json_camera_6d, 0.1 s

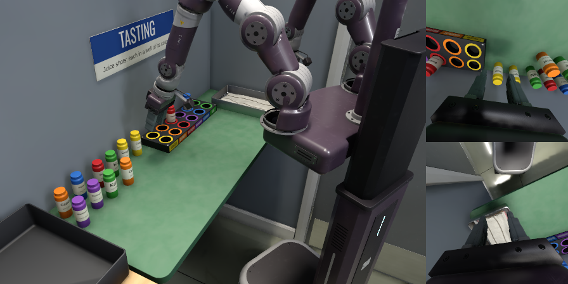R 287 -219 1377, -2 84 54, -67 39 -63, 44. L -193 -62 1137, -33 71 62, -46 46 -77, 44. Base. Camera 706, 2 -84 -54
{"right": {"position": [0.287, -0.219, 1.377], "rotation": [0.742, 0.373, -0.557, -0.671, 0.392, -0.630], "gripper": 0.044}, "left": {"position": [-0.193, -0.062, 1.137], "rotation": [0.827, 0.534, -0.174, -0.455, 0.455, -0.765], "gripper": 0.044}, "base": [0.000, 0.000, 0.000]}

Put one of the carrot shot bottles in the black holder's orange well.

{"right": {"position": [0.287, -0.219, 1.377], "rotation": [0.742, 0.374, -0.557, -0.671, 0.393, -0.629], "gripper": 0.044}, "left": {"position": [-0.204, -0.041, 1.107], "rotation": [0.826, 0.535, -0.175, -0.461, 0.464, -0.756], "gripper": 0.044}, "base": [0.000, 0.000, 0.000]}
